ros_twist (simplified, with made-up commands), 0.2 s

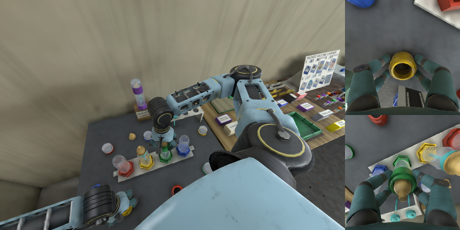R 323 -172 150, 1 0 -100, 69 72 0, 36, tips 18 -26 130, 19 26 130, -19 25 130, -19 -25 130. L 256 89 22, 0 0 -100, 3 -100 0, 48, tips 19 32 131, 19 -32 131, -19 -33 131, -19 32 131. Base. Camera 113 -50 628, 51 -41 -76, -63 -78 0

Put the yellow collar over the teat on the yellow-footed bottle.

right_twist: {linear: {x: -0.001, y: 0.002, z: 0.000}, angular: {x: 0.00, y: 0.00, z: 0.00}}
right_gripper: {position: 0.021}
right_thumb: {thumb_x: 0.000, thumb_y: 0.000, thumb_z: 0.000}
right_index: {index_x: 0.000, index_y: 0.000, index_z: 0.000}
right_middle: {middle_x: 0.000, middle_y: 0.000, middle_z: 0.000}
right_ring: {ring_x: 0.000, ring_y: 0.000, ring_z: 0.000}
left_twist: {linear: {x: 0.000, y: 0.002, z: 0.000}, angular: {x: 0.00, y: 0.00, z: 0.00}}
left_gripper: {position: 0.048}
left_thumb: {thumb_x: 0.000, thumb_y: 0.000, thumb_z: 0.000}
left_index: {index_x: 0.000, index_y: 0.000, index_z: 0.000}
left_middle: {middle_x: 0.000, middle_y: 0.000, middle_z: 0.000}
left_ring: {ring_x: 0.000, ring_y: 0.000, ring_z: 0.000}
cmd_vel: {linear: {x: 0.000, y: 0.000}, angular: {z: 0.00}}
